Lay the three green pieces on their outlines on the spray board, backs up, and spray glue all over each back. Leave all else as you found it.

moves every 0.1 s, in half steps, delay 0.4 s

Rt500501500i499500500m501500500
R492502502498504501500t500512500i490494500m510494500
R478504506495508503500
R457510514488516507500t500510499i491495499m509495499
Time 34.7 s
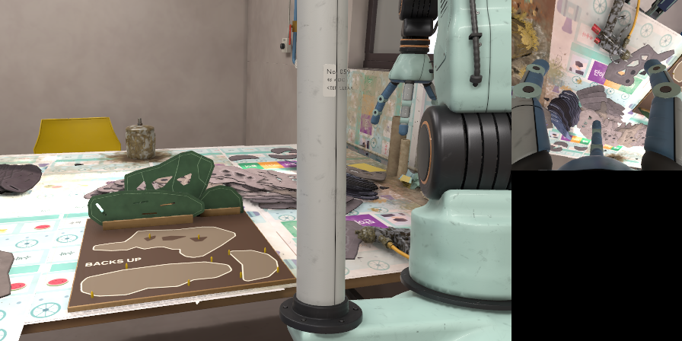C514 R585536495500600500401500485142t500418647i571541647m429541647e570440416

R434516522481526511500t500507499i491495499m509495499
R410522529475534513500t500506500i490495500m510495500
R394524534471540518500t500505500i490494500m510494500
R387526533469544519500t500506500i489494500m511494500
R385528534468546520500t500507500i490494500m510494500
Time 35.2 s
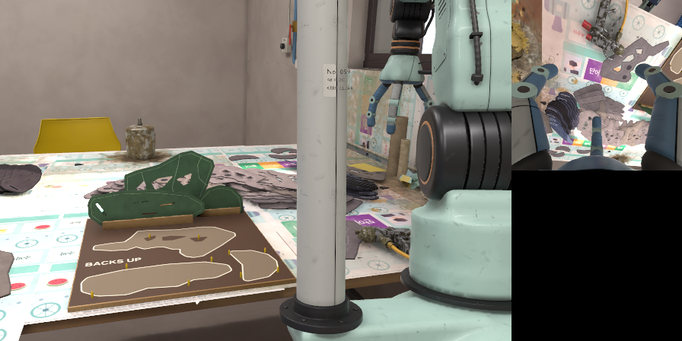C514 R577537497496600494400496495121t500431647i559534647m441534647e570441419

R385528534468546520500t500508500i490494500m510494500
R385528534470546520500t500509500i490494500m510494500
R387528533470544520500t500509500i490494500m510494500
R390526534470544520500t500509500i490494500m510494500
R390528534470544520500t500511500i490494500m510494500
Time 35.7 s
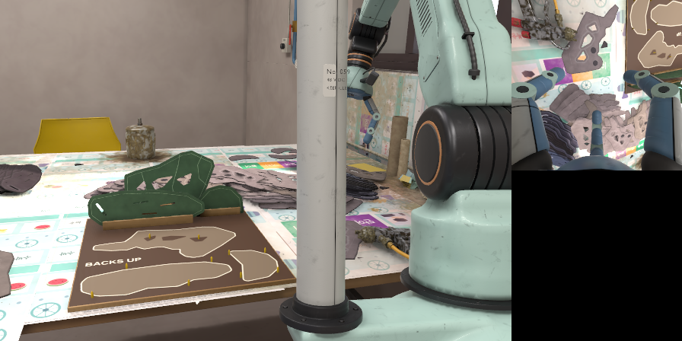C514 R547544505475593471408486536090t500441646i544525647m456525647e568451440

R392526530472544519500t500512500i489494500m511494500
R392526530472544519500t500512500i490494500m510494500
R390526531472544519500t500512500i495497500m505497500
R394530529471544518500t500512500i497498500m503498500
R404528523474538516500t500503499i494497498m506497498
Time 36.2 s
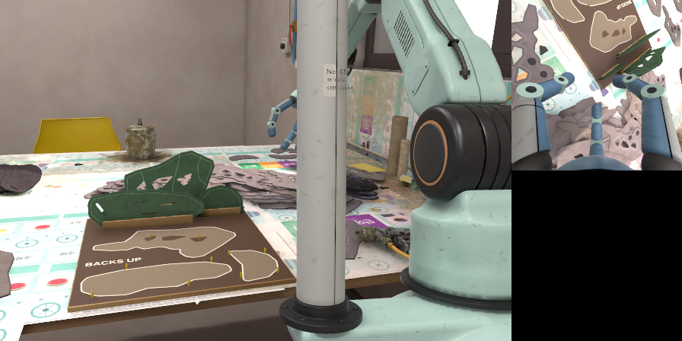C514 R516551514447576463432489573057t500457647i529517647m471517647e562466457

R419526516482530513500t500513495i481489491m519489491
R437524508489520509500t500505499i495497498m505497498
R459520502494512506500t500514496i487493493m513493493
R477512500t500497503i510506505m489506505
R489508497
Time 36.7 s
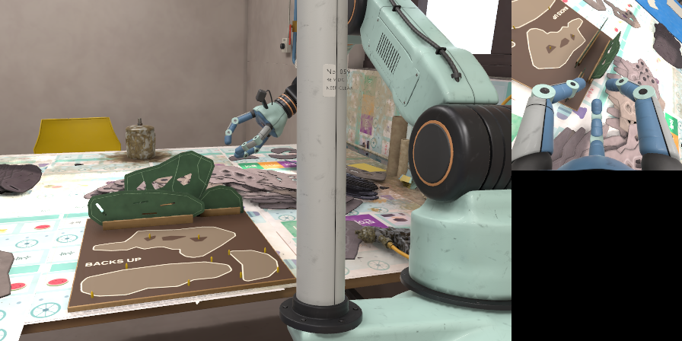C514 R487558520425558468464504593032t500472646i519511646m481511646e554479465

hold
hold
Ri502501500
Rt500501500i499499500m501499500
R497500499t500505500i496497500m505497500
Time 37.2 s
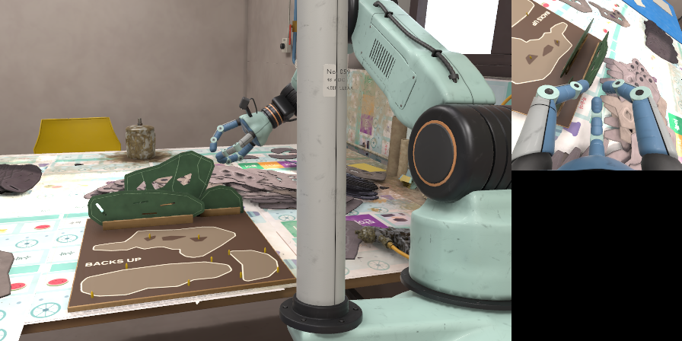C514 R478562520421554471470507595027t500477646i517510646m482510646e550483466

R496502498
R491506494t500505500i495497500m505498500
R485510490t500505500i495498500m505497500
R481514488t500505500i495498500m505497500
R478514487t500505500i495497500m505497500
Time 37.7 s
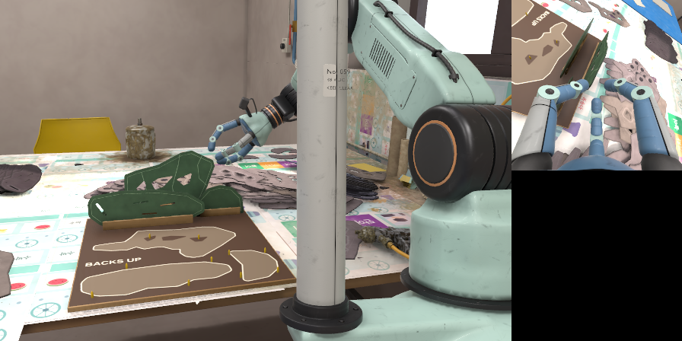C514 R478562520421554472470507595026t500479647i518510647m482510647e550483466

R480514486t500505500i495497500m505497500
R483512487t500505500i495497500m505497500
R489506493t500505500i495497500m505497500
R493504497t500501500i495497500m506497500
Rt500508496i490494494m510494494
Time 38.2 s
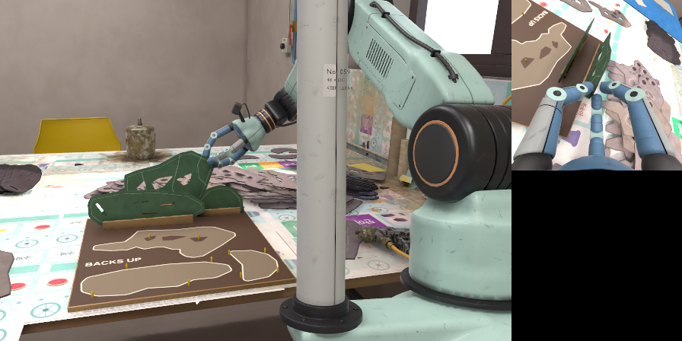C514 R473565517421554472470507595010t500486647i511507647m489506647e548483466

Rt500520487i476486480m523485480
Rt500530478i466480465m533480465
Rt500531476i468480464m533479464
R500496500t500530477i469480466
R500494500t500530478
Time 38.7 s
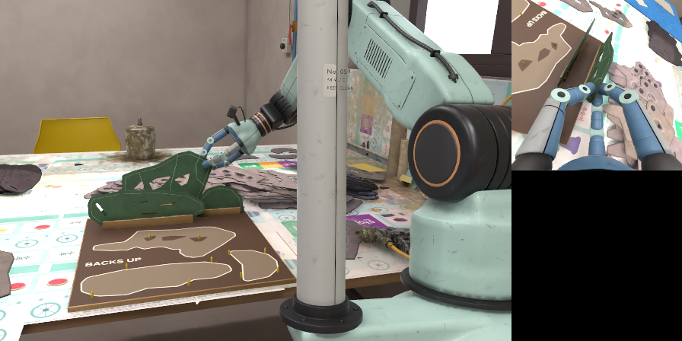C514 R471566516421554472470507595000t500490647i505504647m495504647e546483466

R498484501
R499472503m533479464
R501462502497502499500
R500454500489504497500
R501450497477506497500
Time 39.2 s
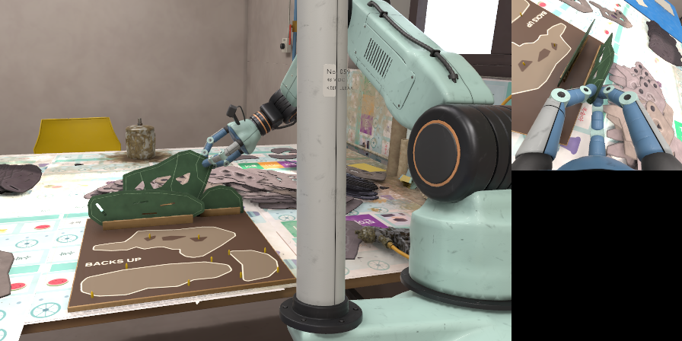C514 R471566516421554472470507595000t500492645i501504644m497504645e546483465

R502454496466510495500
R504458495456514494500
R504460491451516492500
R506470487449516493500
R509480480446514493500
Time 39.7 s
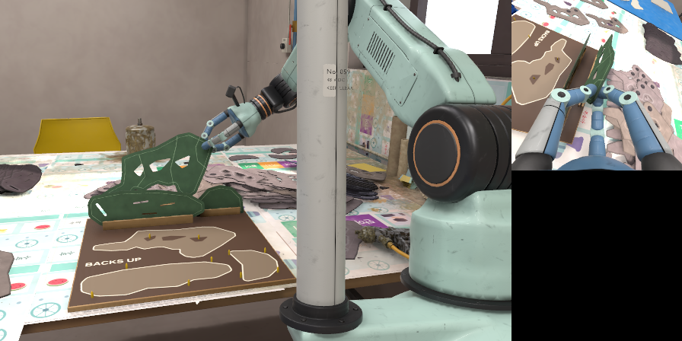C514 R471554516421553468474519595000t500492645i501504644m497504645e547479463

R513498467446514493500
R518520452448516492500
R524538439448516492500
R529554429448516492500
R532564425449514493500
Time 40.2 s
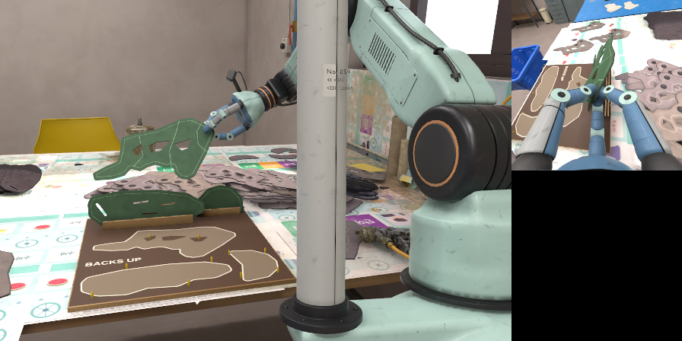C514 R473546511420542457491562578000t500492645i501504644m497504645e548480464

R529562429454512493500
R524562439460510492500
R520560448466510495500
R516558460474506495500
R512556469481504495500
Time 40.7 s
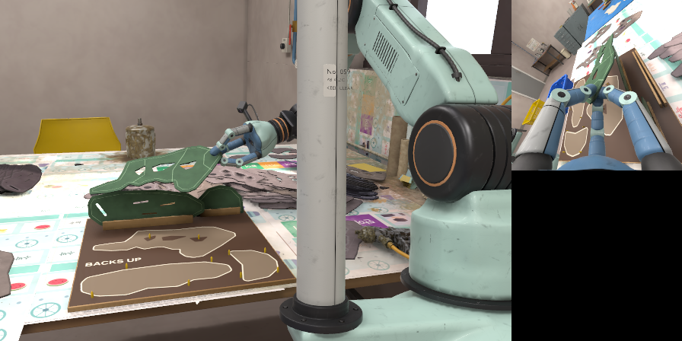C514 R480558493415526454506591540000t500492645i501504644m497504645e551479464

R509550476485504498500
R508542479487504498500
R507532484492502498500
R504522491495500499500
R501512495496500498500
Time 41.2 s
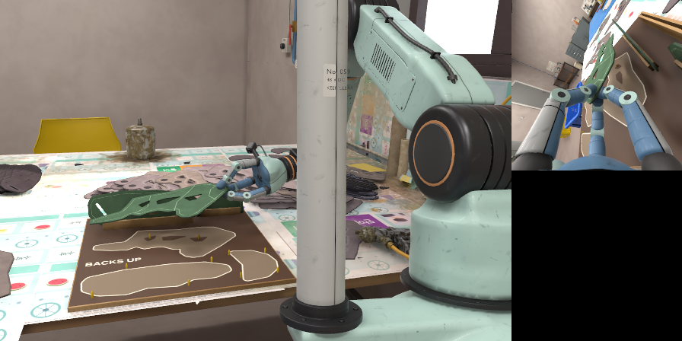C514 R485574481413518454513598514000t500492645i501504644m497504645e552486468

hold
R500500500
hold
hold
R500502500
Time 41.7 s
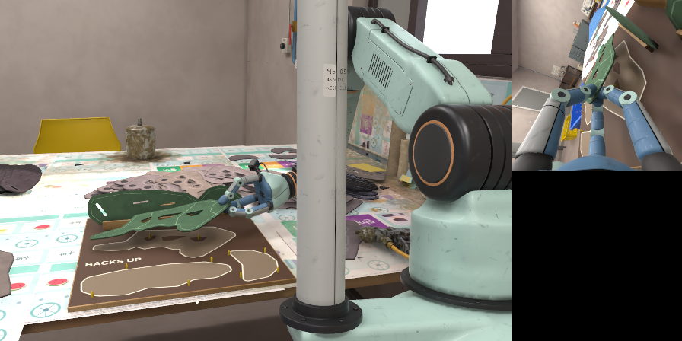C514 R486581478412516455514599507000t500492645i501504644m497504645e552491471

R503508501501500502500
R503514501
R504520500499500503500
R504524500502500499500
R504524502503500493500
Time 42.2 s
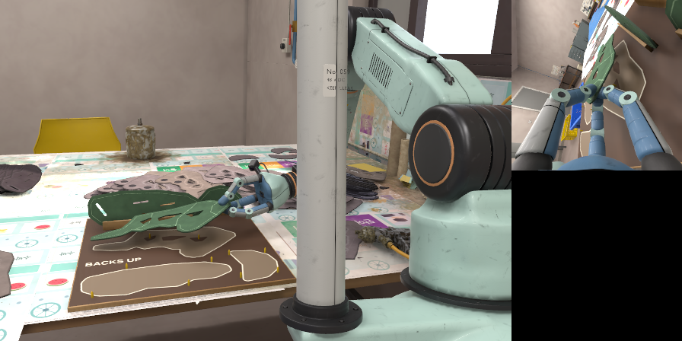C514 R486581478412516455514599507000t500492645i501504644m497504645e551491471

R503520501508500486500
R503520501513500478500
R502520499515500475500
R502520499514500473500
R500514500510500478500t500529479
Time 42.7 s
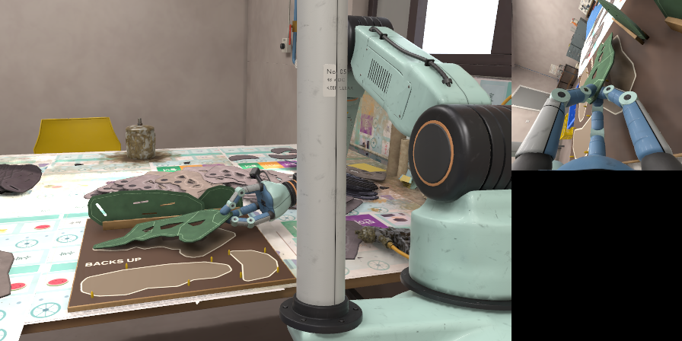C514 R487587479413519455517598509000t500492645i501504644m497504645e552495473

R500510500507500484500t500529479
R501506502505500490500
R501502502503500493500
R500500500m533478463
hold
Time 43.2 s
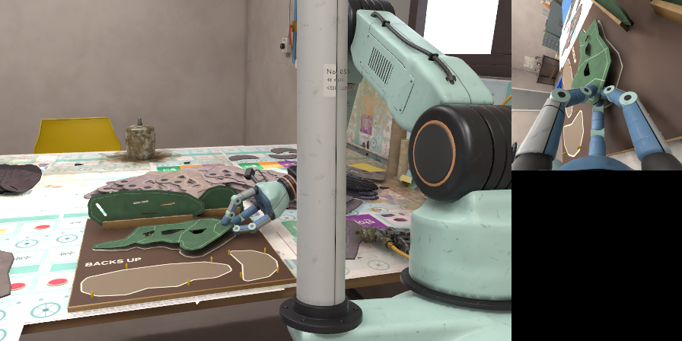C514 R487592479419541458536591519000t500493645i501505644m497505646e550488469

Rt500528479
R500500500500500500500t500524483i473481472m529480469
Rt500509494i490490489m512490487
R500498500t500491501i510502500m492501499
Rt500486502i516506502m486505501
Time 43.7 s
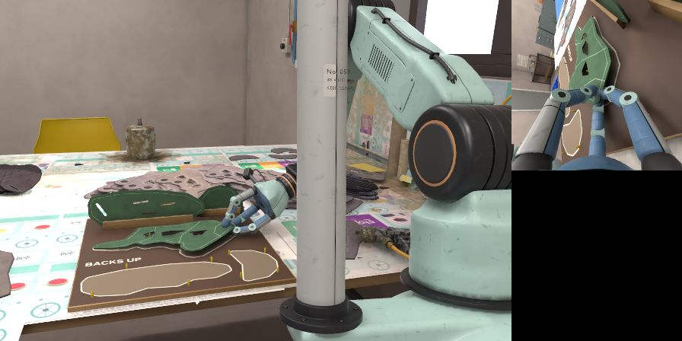C514 R488593479420544459539590521000t500493645i501506644m497505646e550486468

Rt500485503i517506503
Ri511503503m491504502
Rt500498501i507502502m495502501
Rt500501500m496502501
Ri504502501
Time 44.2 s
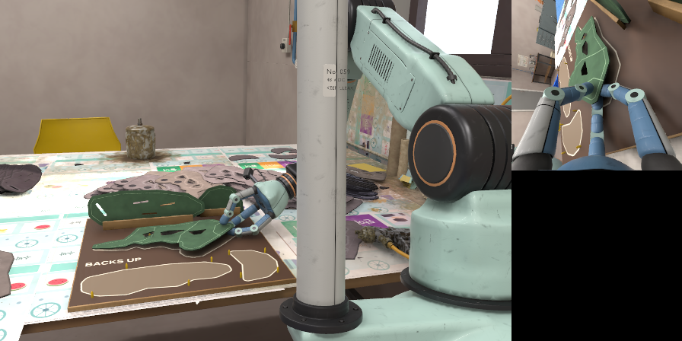C514 R488593479420544459539590521014t500483646i511509645m488508646e550486468

R500500500m497503501
R500498500
R500498500m497503501
R503498501i500501500m498503500
R507496503i498500500
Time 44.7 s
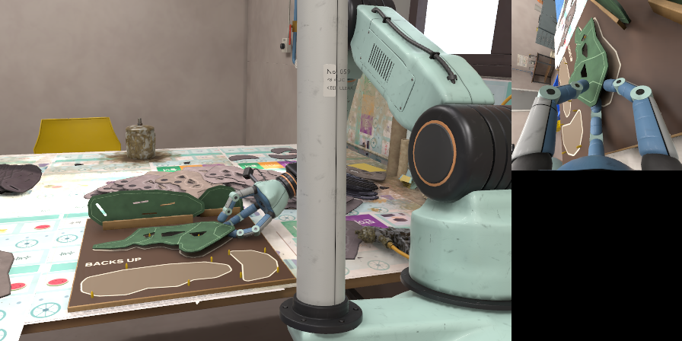C514 R488592479420544459539590521026t500478647i519510647m483509647e550486468

R514496508
R524496513m501500500
R528488516m502498500
R528474516
R523464512
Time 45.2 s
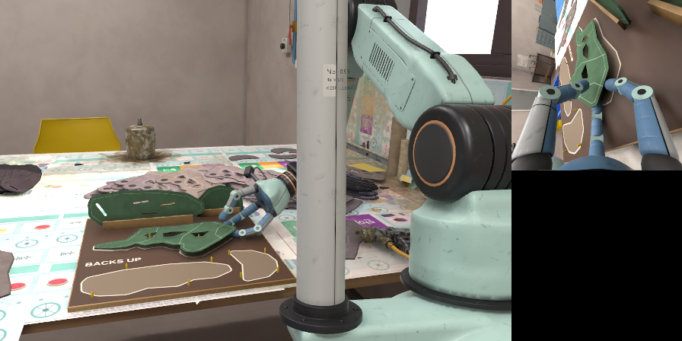C514 R489592479420544459539590521029t500478647i520511647m480513647e550485468

R517462508
R510472505
hold
hold
Rm499500500
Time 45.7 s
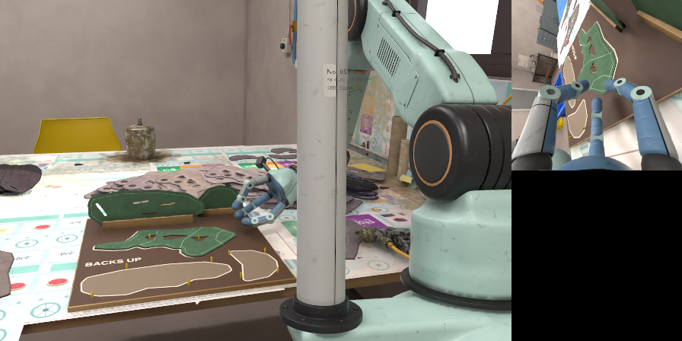C514 R496585483420544459539590521027t500478647i519511647m482511647e555482467

R498498504503496498500t500498500i502501500m497501500
R494494509510490497500
R489488513516480492500t500498500
R484484519523472488500
R480480524529466487500
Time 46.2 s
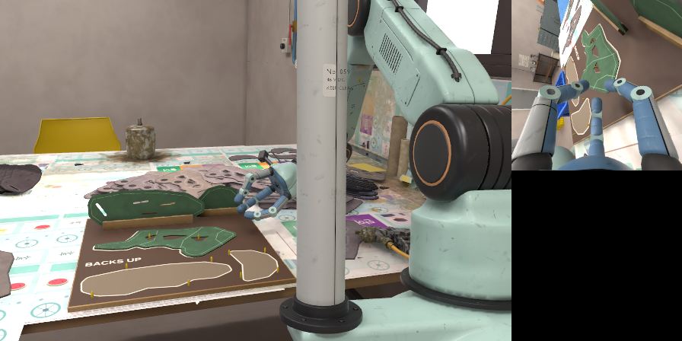C514 R496583483421545459539590521027t500478647i519511647m481511647e556480466

R477478528533462485500
R476476531536458483500
R475476529536458483500
R475478529535460484500
R477478528535460484500
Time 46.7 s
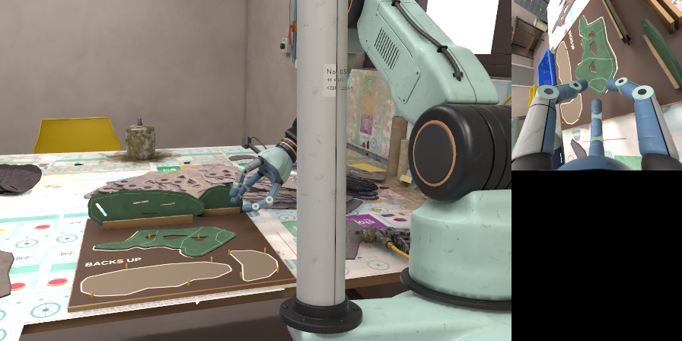C514 R493579488436561452539579548032t500476647i521512647m479512647e552477463

R476478526536458483500
R476480526536458483500
R476482526536458483500
R476482526536460483500
R476482526536460483500
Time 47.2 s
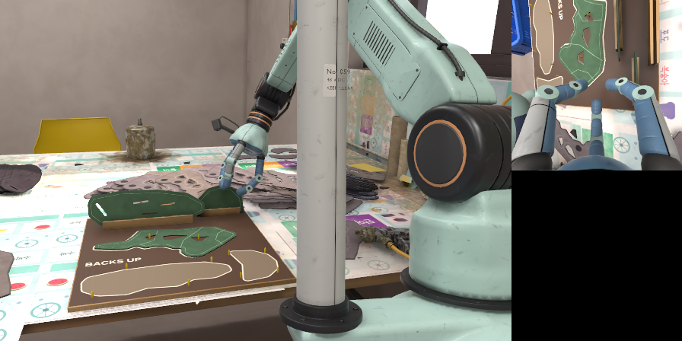C514 R487574496466584458522551583032t500476647i521512647m479512647e543474458

R477484523535460484500
R480490521531464486500
R484500519527468486500
R489512513520478490500
R492518507513486494500
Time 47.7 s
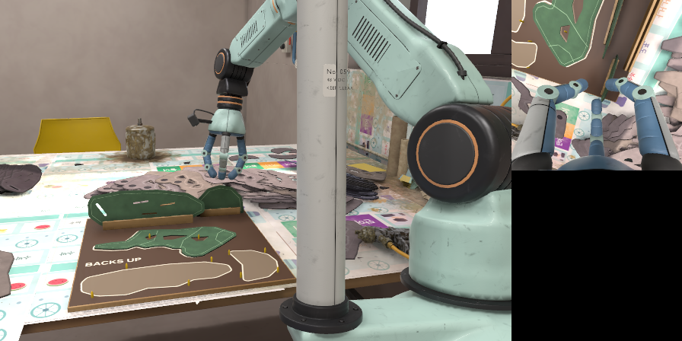C514 R482569504494598482492518598032t500476647i521512647m479512647e534472452

R498518504507492496500
R501516502
R500510500
hold
hold
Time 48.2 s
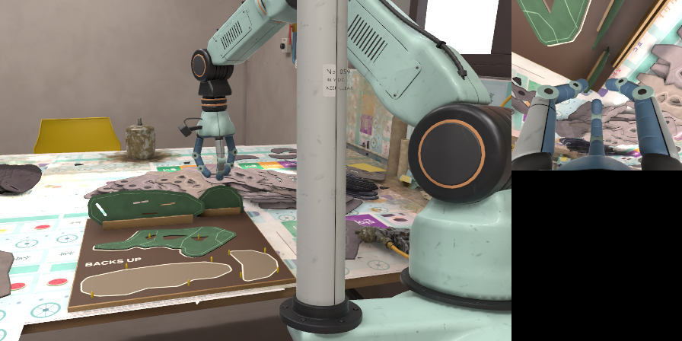C514 R479571509505600501470501595032t500476647i521512647m479512647e529472449

hold
R502504499t500506500i495497500m505497500
R502508499
R502516499500502500500t500506500i494497500m505497500
R504524500t500506500i494497500m505497500
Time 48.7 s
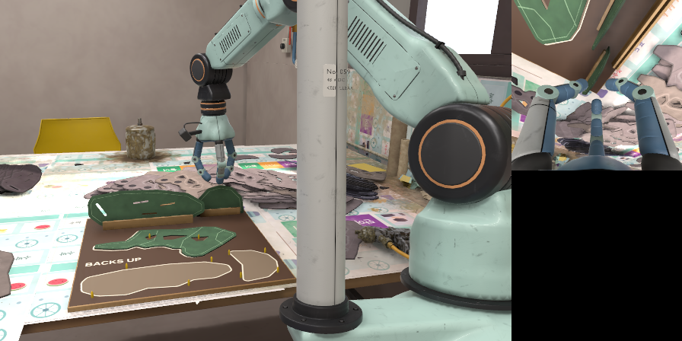C514 R479572509505600501470501595032t500476647i521512647m479512647e528473449

R506528499t500505500i494497500m505497500
R506526499t500506500i494496500m505497500
R503520498501502502500t500506499i494496499m506497499
R502514499t500506499i494496499m506497499
Rt500501500i494497499m505497500
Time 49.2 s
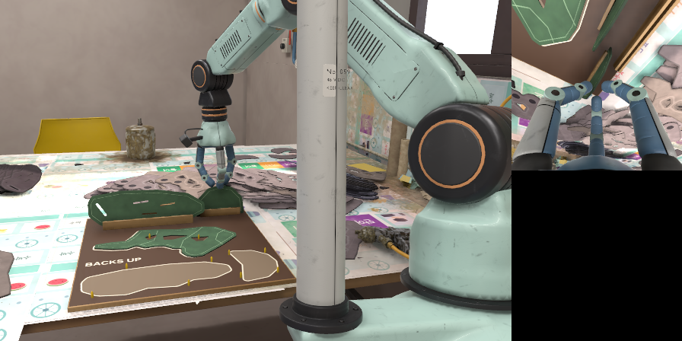C514 R479577509505600501470501596016t500485647i514508647m485508647e528474450

R500504500t500499500i499499499m505497500
Rm505496500
Rt500514493i484490490m515491490
Rt500526484i470482475m527484475
R500498500t500533475i463478461m535479461
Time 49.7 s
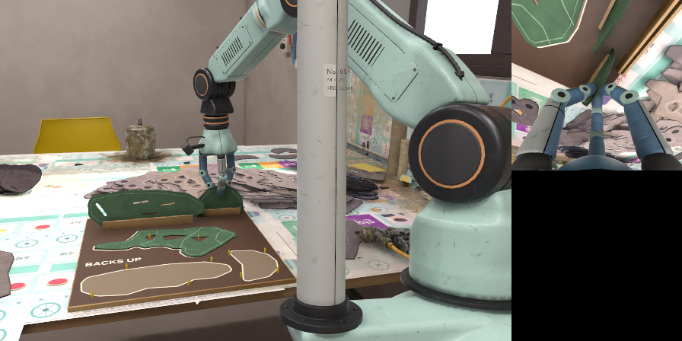C514 R480580508505600502471500596003t500489647i507505648m492505647e528475451

R500488500t500531476i467479464m532479464
R502476499t500530477i467479464m533479463
R503466498498502501500t500530478
R506458494494508501500
R512458486487516506500
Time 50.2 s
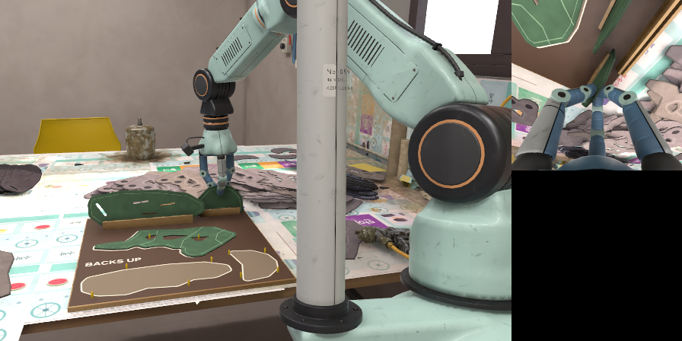C514 R480580508505600501471500596000t500492646i502504645m496504646e528475451

R519462477480524510500
R528472469475532513500
R533480461470540516500
R535484458466544518500
R533490454466542518500i468478465
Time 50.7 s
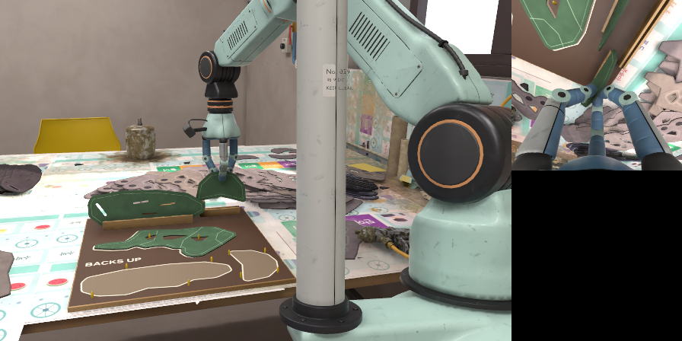C514 R482570506501600495480506598000t500492645i502504645m496504646e531470449

R532498448466542518500
R532506441465544519500
R532518436465544519500
R530524433466544518500
R529528429466544518500
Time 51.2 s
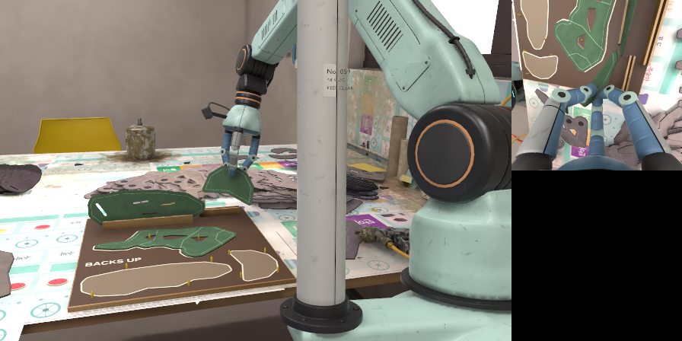C514 R490566494479593471513532594000t500492645i502504644m496503646e541464448

R528528427466544518500
R527528430466542518500
R526526431468540517500
R527528430470540516500
R528528434473536514500
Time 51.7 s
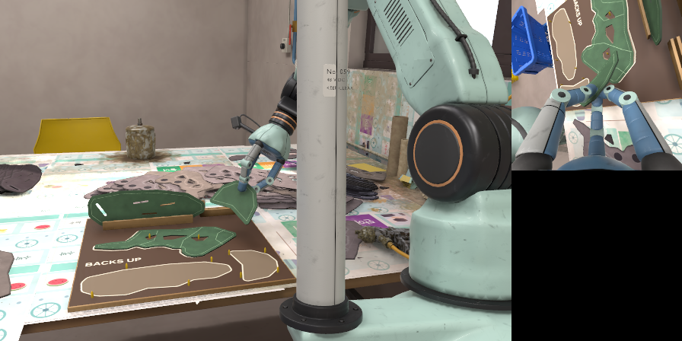C514 R497571475449575458539564567000t500492645i502504644m495503646e551459447

R526530440477528512500
R523530446480522510500
R521528450484518508500
R517522459488514507500
R512516474493510504500
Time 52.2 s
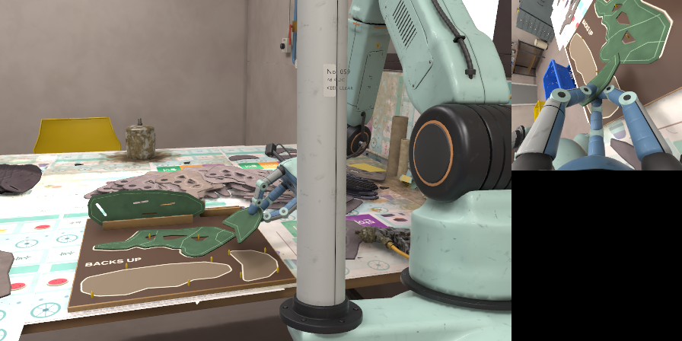C514 R504578457424555464546584530000t500492645i501504644m495503646e558460450

R508510483494506501500
hold
R501502497
hold
hold
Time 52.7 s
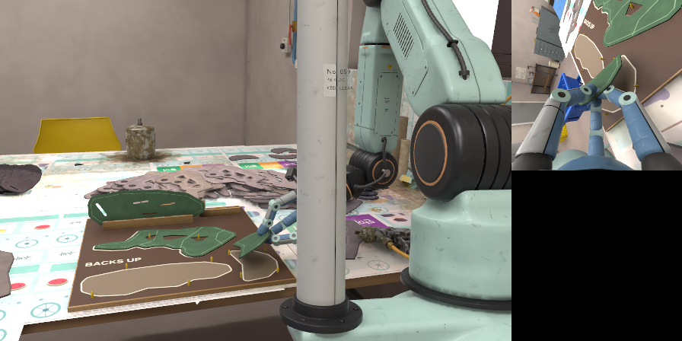C514 R508584447416546470544589513000t500492645i501505644m494502646e562468458

R498502501504498502500
R499506503508494505500
R500510504513490506500
R499512505517484508500
R499514505521482511500
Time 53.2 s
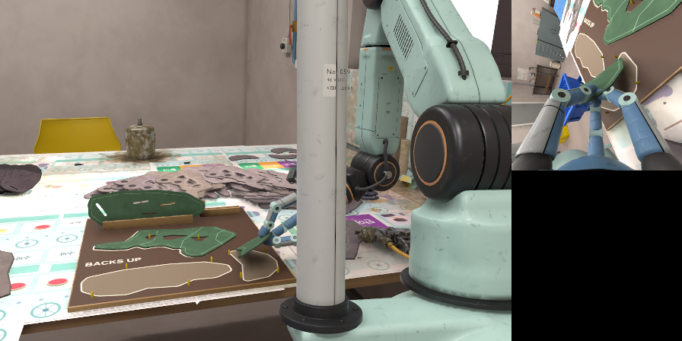C514 R509584446416545470543589513000t500492645i500505644m493502646e562468458

R500518507521484511500
R500516504516488507500
R499514503509492504500
R498510501
R500506500
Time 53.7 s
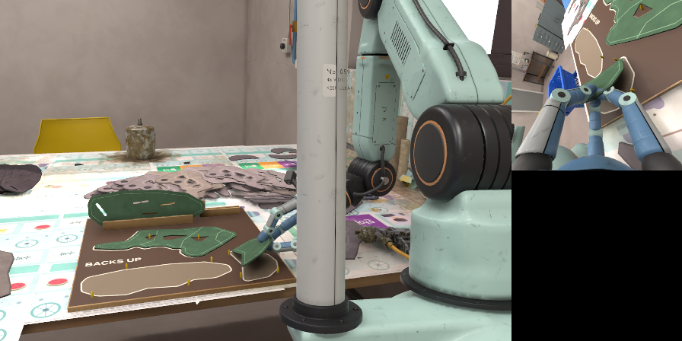C514 R508587447417543466533589531000t500492646i500505644m492501646e562472461

R500504500
hold
hold
hold
Rt500516490i482487485m522489484
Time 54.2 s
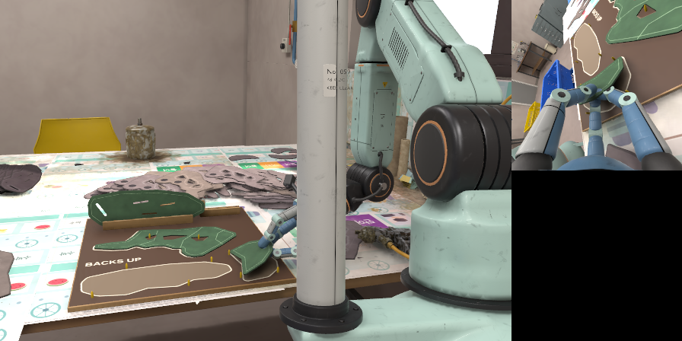C514 R508590448417543464529588538000t500492646i500505644m492501646e561476464

Rt500501500i499500500m501500500
Rt500498500i502501500m498501500
Rt500496500i503501500m498502499
Rt500490500i511504501m493505499
Rt500487499i514504501m492507499
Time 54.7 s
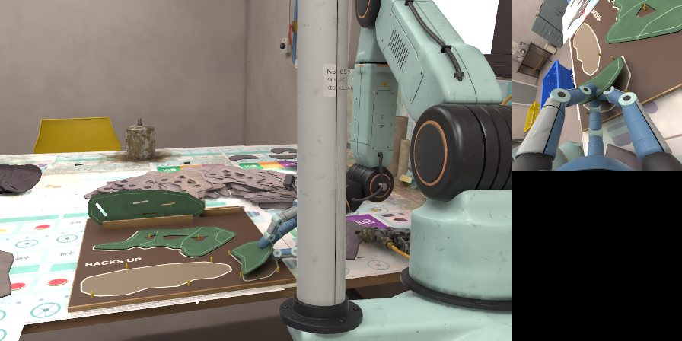C514 R508590448417543464529588538000t500491646i500505644m492501647e561476464

Rt500492500i513503501m494506500
Rt500498500i508501501
Rt500501501i504500501m499502500
Ri502500501
R500498500
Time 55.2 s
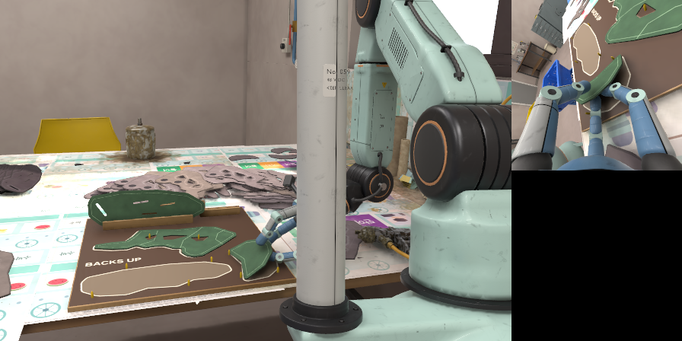C514 R508590448417543464529588538020t500479646i511510645m484507646e561476464

hold
R500498500i501500500
R499498498
R500498500
R501496502
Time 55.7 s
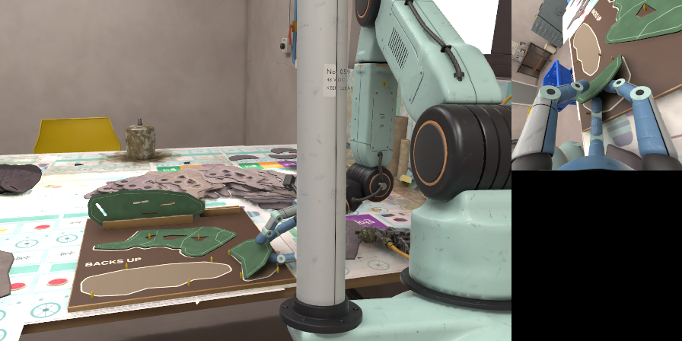C514 R508590448417543464530588538025t500479647i517510646m482510646e561476464

R505496501
R508496502
R509498504
R508502502
R511506503
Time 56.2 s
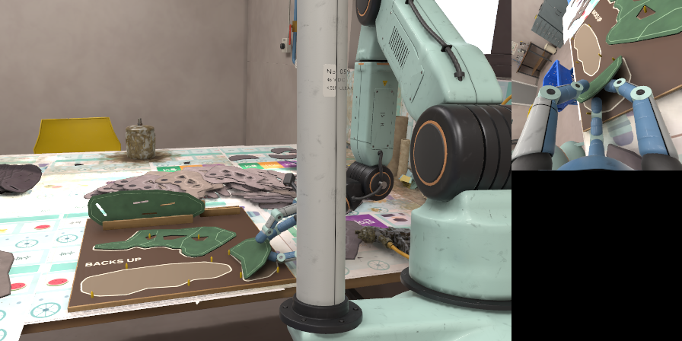C514 R508589448417543464530588538026t500479647i518510646m482510646e561475463

R516504504
R526490508
R535472512
R535464512
R529464508
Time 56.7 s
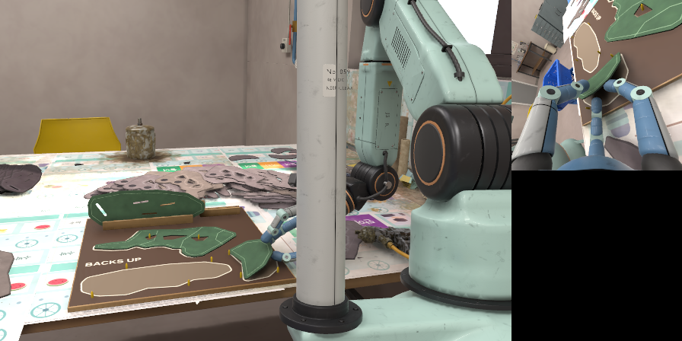C514 R511590449417543464530588538026t500479647i518510646m482510646e563475464

R518474506
hold
R501498502
R500500500
hold
